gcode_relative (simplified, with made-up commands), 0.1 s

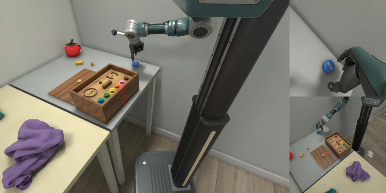R 174 -511 89, 0 1 -100, -24 -97 -1, 42, tips 15 8 124, 15 86 126, 6 43 74, -10 40 66, -22 39 59. Base. Camera 190 375 550, -8 -74 -67, -100 8 3

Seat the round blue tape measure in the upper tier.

G91 G1 X-1.9 Y-8.8 Z-12.0 A-0.2 B0.2 C-1.1 S42.2
